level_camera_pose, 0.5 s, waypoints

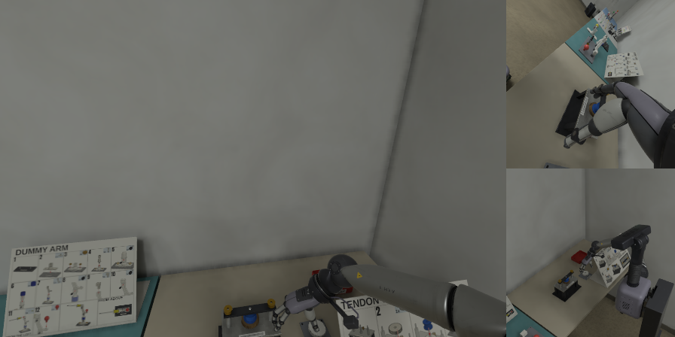R 108 565 394, 0 100 0, -100 0 7, 81, tips 13 -11 103, 20 89 104, 5 89 105, -8 34 55. Base. Head -17 19. Camera 799, 0 33 94, 100 0 0
R527641349500600500400500507081t500500500i500500500m500500500r500500500 B500500500 E500500

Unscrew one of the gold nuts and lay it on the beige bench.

B614517492
